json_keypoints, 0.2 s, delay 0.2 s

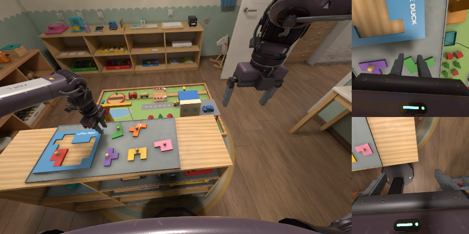R 425 -239 338, 0 0 -100, 0 -100 0, 110. L 534 351 76, 0 0 -100, 99 -16 0, 29. Base. Camera 123 -13 624, 65 -2 -76, -4 -100 -1
{"right": {"points": [425.1, -239.1, 457.7, 425.1, -174.0, 337.7, 425.1, -304.0, 337.6]}, "left": {"points": [533.9, 350.8, 196.4, 558.1, 347.2, 76.3, 509.4, 354.9, 76.4]}, "base": [0.0, 0.0, 0.000]}

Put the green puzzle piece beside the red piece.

{"right": {"points": [425.2, -239.3, 457.9, 425.2, -174.1, 338.1, 425.2, -304.1, 337.8]}, "left": {"points": [564.2, 294.9, 183.5, 588.9, 291.0, 63.5, 540.2, 298.7, 63.4]}, "base": [0.0, 0.1, 0.000]}
